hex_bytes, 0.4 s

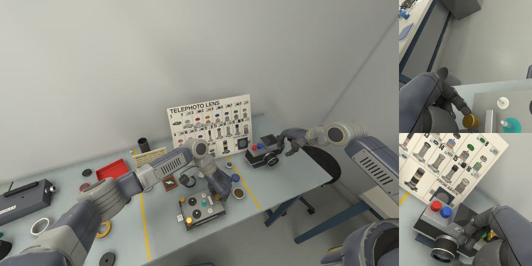R 344 511 410, 0 100 0, -28 0 96, 21, tips 14 29 124, 23 64 125, 7 65 125, -10 40 66, -21 39 60. L 71 630 270, 0 100 0, -81 0 59, 8, tips 14 -30 125, 15 -61 125, 7 -44 71, -10 -41 64, -22 -40 58. Base. Camera 702, 0 71 71, 100 0 0

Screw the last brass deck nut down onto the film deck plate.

800800800800800800C79800800800800800800800800800800800800800800800800800800800800800FFF7C57D18048348197F9800800800800800800800800800800800800
